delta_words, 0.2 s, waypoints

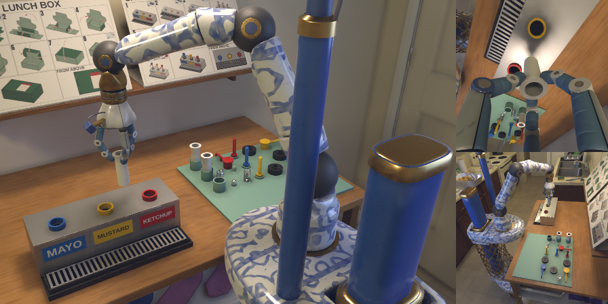R -260 546 986, 0 100 0, -53 0 85, 24, tips 0 -18 146, 18 11 146, -18 10 146. Base. Camera 790, 1 47 88, 100 -2 0

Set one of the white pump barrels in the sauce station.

R left 43 up 7 near 36 tipaway 0 close 15t500510496i485493493m515493493 B500500500
